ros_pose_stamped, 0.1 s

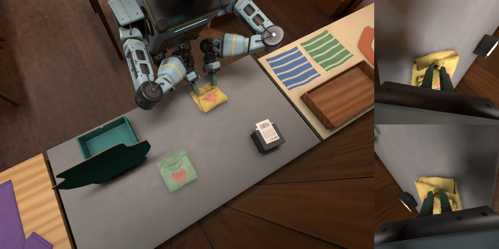R 362 -59 44, 68 12 -72, -73 8 -68, 16. L 363 57 43, 69 -10 -72, 73 9 68, 16. Base. Camera 783 -379 956, -28 18 -94, 49 87 2
right_pose: {position: {x: 0.3618, y: -0.0588, z: 0.0442}, orientation: {x: -0.643, y: 0.669, z: -0.209, w: 0.307}}
right_gripper: {position: 0.0162}
left_pose: {position: {x: 0.3625, y: 0.0571, z: 0.0433}, orientation: {x: 0.638, y: 0.673, z: 0.216, w: 0.305}}
left_gripper: {position: 0.0163}
base: {forward: 0.0000, left: 0.0000, turn_left: 0.000}

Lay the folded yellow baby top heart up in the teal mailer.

right_pose: {position: {x: 0.3572, y: -0.0589, z: 0.0457}, orientation: {x: -0.649, y: 0.679, z: -0.189, w: 0.287}}
left_pose: {position: {x: 0.3580, y: 0.0571, z: 0.0448}, orientation: {x: 0.644, y: 0.683, z: 0.194, w: 0.286}}
base: {forward: -0.0001, left: 0.0000, turn_left: 0.000}
